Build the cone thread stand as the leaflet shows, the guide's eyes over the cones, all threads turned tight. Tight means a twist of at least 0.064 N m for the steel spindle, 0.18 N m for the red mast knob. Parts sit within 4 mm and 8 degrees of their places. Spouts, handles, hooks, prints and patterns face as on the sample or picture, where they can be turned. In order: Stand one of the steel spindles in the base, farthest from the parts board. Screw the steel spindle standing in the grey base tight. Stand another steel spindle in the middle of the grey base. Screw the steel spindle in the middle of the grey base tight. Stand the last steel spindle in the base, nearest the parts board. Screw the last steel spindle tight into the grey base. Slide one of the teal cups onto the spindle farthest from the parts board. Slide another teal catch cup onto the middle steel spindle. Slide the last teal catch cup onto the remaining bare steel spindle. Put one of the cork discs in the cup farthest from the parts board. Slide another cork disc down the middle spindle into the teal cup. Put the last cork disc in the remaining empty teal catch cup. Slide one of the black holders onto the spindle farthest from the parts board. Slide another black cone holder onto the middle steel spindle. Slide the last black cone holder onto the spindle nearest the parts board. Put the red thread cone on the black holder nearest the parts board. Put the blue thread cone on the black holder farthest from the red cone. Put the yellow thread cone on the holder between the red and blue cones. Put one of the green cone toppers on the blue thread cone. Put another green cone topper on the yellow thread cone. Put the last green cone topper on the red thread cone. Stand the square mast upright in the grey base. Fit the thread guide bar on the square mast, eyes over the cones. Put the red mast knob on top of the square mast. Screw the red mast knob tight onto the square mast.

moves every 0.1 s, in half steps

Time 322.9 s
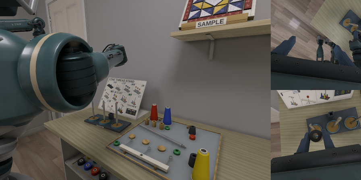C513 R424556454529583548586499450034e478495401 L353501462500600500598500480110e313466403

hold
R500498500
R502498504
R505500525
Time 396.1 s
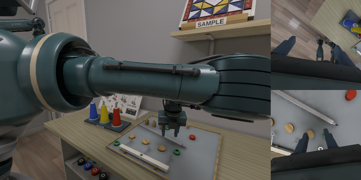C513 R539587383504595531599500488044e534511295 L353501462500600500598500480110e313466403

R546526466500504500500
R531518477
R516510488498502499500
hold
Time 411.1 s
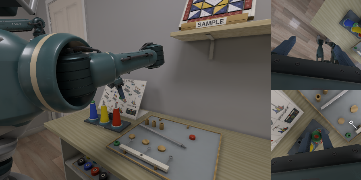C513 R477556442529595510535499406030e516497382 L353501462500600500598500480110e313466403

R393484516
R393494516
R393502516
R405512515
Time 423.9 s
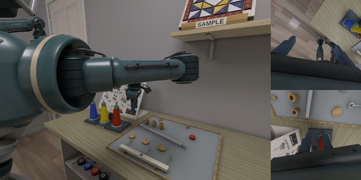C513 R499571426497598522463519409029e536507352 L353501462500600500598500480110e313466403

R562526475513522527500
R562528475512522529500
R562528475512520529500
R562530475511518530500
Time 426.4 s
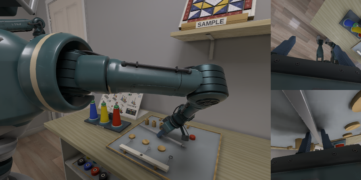C513 R532603411458578546426500433029e540516326 L353501462500600500598500480110e313466403

hold
R500500500500500500472
hold
hold
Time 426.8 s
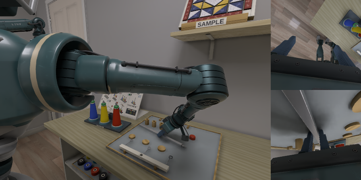C513 R532603411458578546426500433014e540516326 L353501462500600500598500480110e313466403

hold
hold
hold
R500488500
R500474500
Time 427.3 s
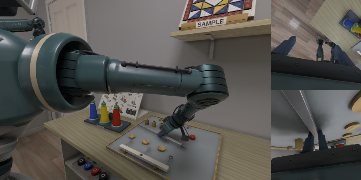C513 R532602411458578546426500433014e540515326 L353501462500600500598500480110e313466403

R495454503497496497500
R488438505495492496500
R479422508492486493500
R472412510489482488500
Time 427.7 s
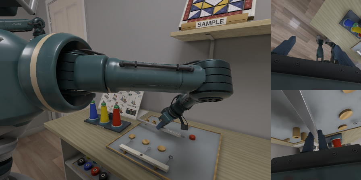C513 R529589412458581541430500429014e540512323 L353501462500600500598500480110e313466403

R468406515486476485500
R463404518486474483500
R459404520487472481500
R459406520487470481500
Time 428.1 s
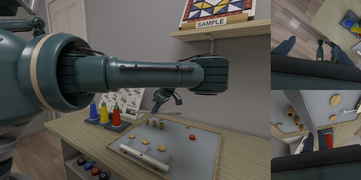C513 R522569416463590525445500417014e540509327 L353501462500600500598500480110e313466403

R462412520487470478500e496474560 Le500500500
R460416521487470478500
R460420521490470478500
R462426522493470478500
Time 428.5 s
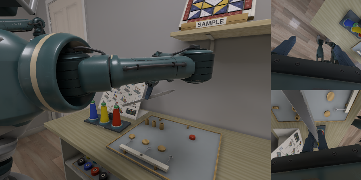C513 R514550420475596509465500406014e539504341 L353501462500600500598500480110e313466403

R463432524494472476500
R463434524494472476500
R463438524494470476500
R462442525497470476500
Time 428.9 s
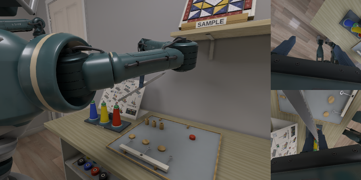C513 R506536425491600501486500401014e534496355 L353501462500600500598500480110e313466403

R462448525500470476500
R464452527500470476500
R464456527500470476500e462454544
R462462528503472476500e460444534
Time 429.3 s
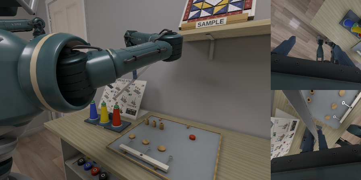C513 R498525431509600500509499400014e526488366 L353501462500600500598500480110e313466403

R462466528505472476500e461446527
R464470529505470476500e459452525
R464476529507470477500e462462525
R462482531508470478500e466474524
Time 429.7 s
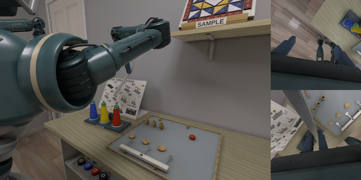C513 R490519438527596508530500405014e517477372 L353501462500600500598500480110e313466403

R462488531510470477500
R462494531511472478500
R462502531511472478500
R461510532513470479500
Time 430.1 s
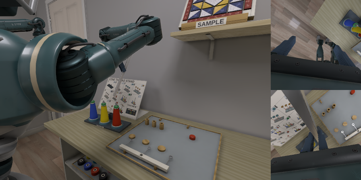C513 R482517445539589522550500414014e511474377 L353501462500600500598500480110e313466403

R460518534514470481500
R460526534516470482500
R458536533516470482500
R458548533517470483500
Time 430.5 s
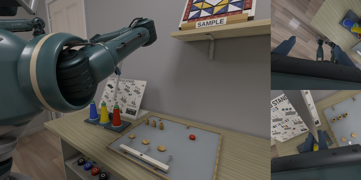C513 R473523452544580541569500427014e507475381 L353501462500600500598500480110e313466403

R458562533519472485500
R458572533519472485500
R462576531517474486500
R468572525514478491500
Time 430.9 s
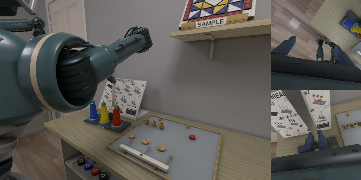C513 R464538459542568560582500443014e503482387 L353501462500600500598500480110e313466403

R478556516511486494500
R486538509508490497500
R493518505
hold
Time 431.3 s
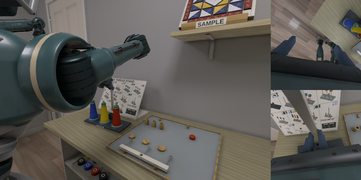C513 R461547461539563568587500450014e502487390 L353501462500600500598500480110e313466403

hold
hold
R492500506
R484504512498500499500
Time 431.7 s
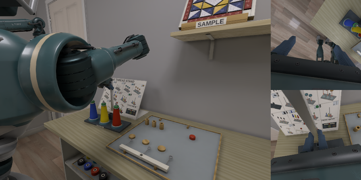C513 R460547462539563567587500450014e501487390 L353501462500600500598500480110e313466403

R480508514
R483508514
R488512508
R495514503
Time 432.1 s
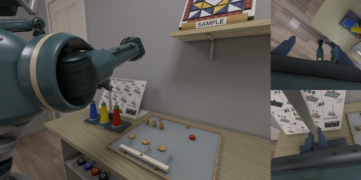C513 R456549465539563567587499450014e497489393 L353501462500600500598500480110e313466403

R499510502
hold
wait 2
R500506500
R500514500
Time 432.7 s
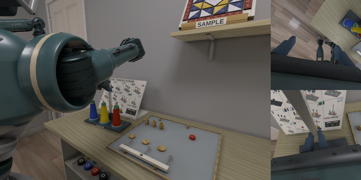C513 R456551465539563567587499450014e497490394 L353501462500600500598500480110e313466403

R500518500
R500516500
R500514500
R500514500
